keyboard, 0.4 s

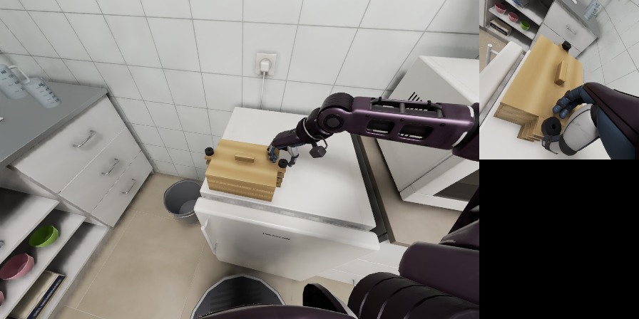R 125 395 327, 10 99 -6, -85 12 51, 34, tips 13 15 105, 20 62 105, 5 63 105, -8 35 52, -18 33 47. Base. Camera 513, 0 77 64, 100 0 0

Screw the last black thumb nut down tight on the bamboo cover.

> d1 f1 s3 q44 l1 x1 middle 1 0 0 ring 0 0 3 little 0 0 1
